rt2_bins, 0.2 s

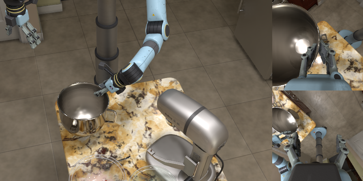R 632 6 454, 0 0 -100, 0 -100 0, 104. L 524 270 192, 15 -64 -76, -99 -6 -14, 4. Camera 1474 898 1506, -60 -28 -75, -48 88 5

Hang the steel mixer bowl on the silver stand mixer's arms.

0 128 128 128 128 128 128 0 128 128 128 128 126 128 255
